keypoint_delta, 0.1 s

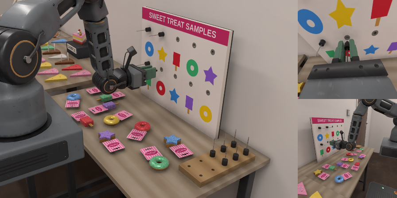R 18 420 1110, 82 1 57, 57 0 -82, 15. Camera 571, 1 43 90, 100 -3 0

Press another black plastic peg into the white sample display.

R503500503508500487492500511
